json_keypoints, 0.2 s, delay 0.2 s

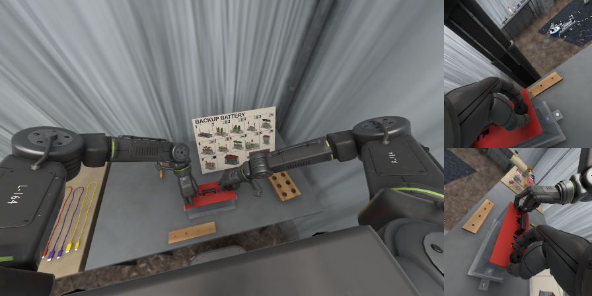R 371 -92 141, 0 0 -100, 28 96 0, 27, tips 13 19 104, 20 60 106, 4 58 105, -9 36 47, -18 35 43. L 370 77 141, 1 0 -100, 98 17 1, 26, tips 14 -21 104, 20 -58 104, 6 -60 105, -8 -36 47, -18 -35 43. Base. Camera 128 -14 752, 59 -12 -80, -19 -98 0
{"right": {"points": [370.8, -92.1, 261.1, 364.2, -114.5, 141.0, 377.3, -69.0, 141.1], "thumb": [13.1, 19.4, 104.2], "index": [19.6, 60.4, 105.9], "middle": [4.4, 58.4, 104.6], "ring": [-8.9, 36.1, 46.8], "little": [-18.2, 34.8, 42.6]}, "left": {"points": [369.4, 76.6, 261.4, 392.8, 80.6, 141.6, 347.8, 72.6, 141.2], "thumb": [13.8, -20.5, 104.0], "index": [20.2, -57.9, 104.3], "middle": [5.6, -59.9, 105.4], "ring": [-8.2, -36.2, 46.6], "little": [-18.4, -35.4, 43.0]}, "base": [0.0, 0.0, 0.000]}

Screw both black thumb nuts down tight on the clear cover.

{"right": {"points": [374.6, -93.1, 261.2, 378.8, -119.0, 141.5, 372.4, -69.7, 140.9], "thumb": [13.1, 18.3, 104.2], "index": [19.6, 61.2, 104.8], "middle": [5.4, 60.4, 104.6], "ring": [-8.8, 35.1, 51.0], "little": [-18.2, 33.8, 46.6]}, "left": {"points": [369.0, 77.8, 261.7, 389.6, 90.7, 141.8, 349.5, 64.5, 141.7], "thumb": [12.8, -18.5, 104.7], "index": [20.2, -58.8, 105.7], "ring": [-8.2, -35.2, 49.6], "little": [-18.4, -33.4, 45.0]}, "base": [0.1, 0.0, 0.000]}
